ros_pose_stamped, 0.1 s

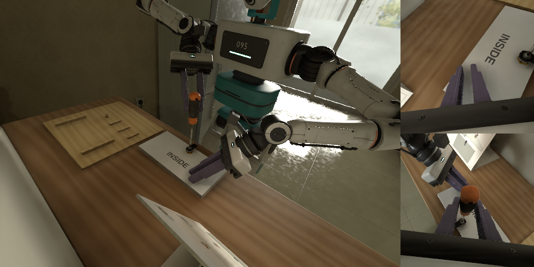R 430 67 192, 37 59 -72, 84 -54 0, 33. L 502 172 34, 51 -48 -71, -69 -73 0, 16. Base. Camera 773 419 438, -61 -55 -57, -72 68 11
right_pose: {position: {x: 0.4304, y: 0.0675, z: 0.1922}, orientation: {x: -0.812, y: -0.445, z: -0.330, w: 0.183}}
right_gripper: {position: 0.0327}
left_pose: {position: {x: 0.5016, y: 0.1716, z: 0.0338}, orientation: {x: 0.860, y: -0.343, z: 0.352, w: 0.140}}
left_gripper: {position: 0.0162}
base: {forward: 0.0000, left: 0.0000, turn_left: 0.000}

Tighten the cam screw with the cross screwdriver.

right_pose: {position: {x: 0.4315, y: 0.0665, z: 0.1888}, orientation: {x: -0.812, y: -0.451, z: -0.322, w: 0.185}}
right_gripper: {position: 0.0259}
left_pose: {position: {x: 0.5001, y: 0.1729, z: 0.0261}, orientation: {x: 0.863, y: -0.343, z: 0.344, w: 0.138}}
